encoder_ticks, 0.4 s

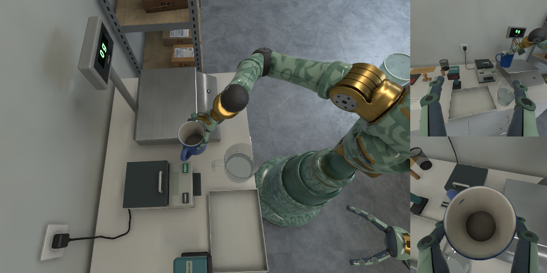R joints -5 68 28 121 -131 86 -49, 370 -421 1110, 61 -30 -73, -45 -89 0, 72, tips 0 -40 97, 0 42 97. L joints 36 17 -16 144 -126 78 -83, 336 -4 1207, 53 -83 -18, -85 -53 -2, 83, tips 0 50 96, 0 -49 97. Torso joints 451. Camera 508 -217 1693, -25 -28 -93, -68 73 -4
1993,2822,2369,3422,563,3027,1494,72,0,-40,97,0,42,97,2453,2243,1864,3688,612,2934,1106,83,0,50,96,0,-49,97,451

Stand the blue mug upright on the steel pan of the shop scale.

1917,2741,2535,3305,529,3013,1346,57,0,-5,92,0,-9,85,2452,2243,1865,3689,613,2934,1106,83,0,50,96,0,-49,97,452
